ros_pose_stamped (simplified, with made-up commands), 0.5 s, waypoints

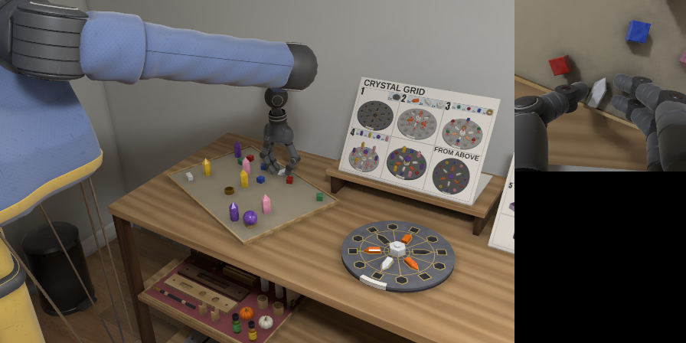R 858 -84 36, 0 -1 -100, -14 99 -1, 31, tips 0 -27 176, 15 26 178, -15 26 178. Base. Camera -411 -1238 981, 62 62 -48, 68 -73 -7
pose: {position: {x: 0.8580, y: -0.0844, z: 0.0363}, orientation: {x: -0.070, y: 0.998, z: -0.007, w: 0.000}}
gripper: {position: 0.0308}
thumb: {thumb_x: 0.0000, thumb_y: -0.0273, thumb_z: 0.1763}
index: {index_x: 0.0152, index_y: 0.0262, index_z: 0.1781}
middle: {middle_x: -0.0152, middle_y: 0.0258, middle_z: 0.1779}
base: {forward: 0.0000, left: 0.0000, turn_left: 0.000}

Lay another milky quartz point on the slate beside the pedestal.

pose: {position: {x: 0.8582, y: -0.0846, z: 0.0285}, orientation: {x: -0.070, y: 0.997, z: -0.006, w: 0.001}}
gripper: {position: 0.0310}
thumb: {thumb_x: 0.0000, thumb_y: -0.0270, thumb_z: 0.1763}
index: {index_x: 0.0152, index_y: 0.0263, index_z: 0.1781}
middle: {middle_x: -0.0152, middle_y: 0.0259, middle_z: 0.1778}
